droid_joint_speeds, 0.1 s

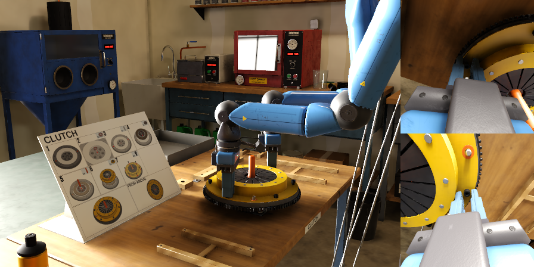R joints -9 -17 110 0 -93 13, 325 -179 900, 0 0 -100, -7 -100 0, 18. L joints -24 13 78 0 -91 12, 476 36 901, 0 0 -100, -22 -98 0, 17. Torso joints 839. Base. Camera 516 1194 1343, 3 -97 -23, -100 -3 -1

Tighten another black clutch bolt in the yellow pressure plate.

[0.07, 0.00, 0.00, 0.00, 0.00, -2.31, 0.81, 0.04, -0.03, 0.05, 0.00, -0.03, 2.20, 0.81, 0.000, 0.000, 0.000, 0.00]
